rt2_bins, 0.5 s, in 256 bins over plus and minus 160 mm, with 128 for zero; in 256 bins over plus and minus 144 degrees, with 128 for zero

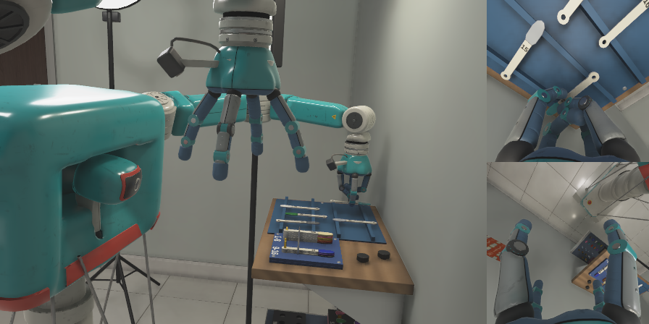R 405 -141 257, 0 0 -100, 0 100 0, 126, tips 0 -73 123, 72 0 123, 0 72 123, -72 0 123. L 522 479 36, 0 0 -100, -99 -11 0, 0, tips 0 -11 107, 10 0 123, 0 16 79, -10 0 123. Base. Camera 546 -604 355, -28 94 -21, 96 29 3

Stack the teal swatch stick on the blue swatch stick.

0 128 128 128 128 128 128 0 128 128 128 128 128 128 128 128 128 128 128 128 116 68 150 128 128 128 255 128 128 128 128 128 128 128 128 128 128 128 128 128 128 128
